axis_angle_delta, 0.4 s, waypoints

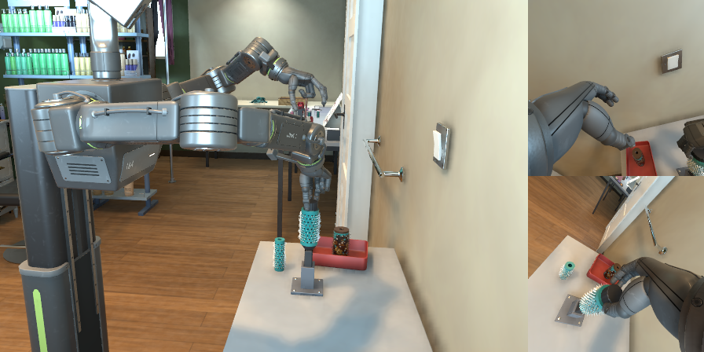R 517 82 229, 0 -2 -100, 21 98 -2, 34, tips 12 16 105, 20 63 106, 5 62 106, -8 33 53, -18 33 47. L 495 243 451, 33 -33 -88, -93 -29 -24, 64, tips 13 -1 104, 19 -78 105, 6 -78 105, -8 -34 55, -18 -33 50. Base. Camera 600 -982 573, -18 95 -25, 98 18 1

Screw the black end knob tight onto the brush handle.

right position: -0.1 0.0 0.0; rotation: 0.03 0.01 1.00 34.8; gripper: 1.3; thumb: 0.1 0.6 0.0; index: 0.0 -0.6 0.0; middle: 0.0 -0.6 0.0; ring: 0.0 0.0 0.2; little: 0.1 0.0 0.3
left position: 0.0 0.0 0.0; gripper: 6.4; thumb: 0.0 0.0 0.0; index: 0.0 -0.1 0.0; middle: 0.0 0.0 0.0; ring: 0.0 0.0 0.0; little: 0.0 0.0 0.0
base: 0.0 0.0 0.0
